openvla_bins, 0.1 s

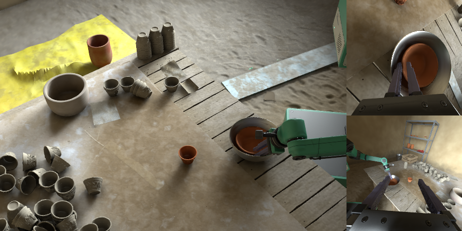R 271 -459 1572, -22 86 -46, -97 -18 14, 80. L 298 131 1515, -34 37 87, -5 -93 37, 12. Camera 1250, -4 -69 -72

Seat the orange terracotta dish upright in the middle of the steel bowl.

128 128 128 128 128 128 255 129 123 120 128 128 128 78
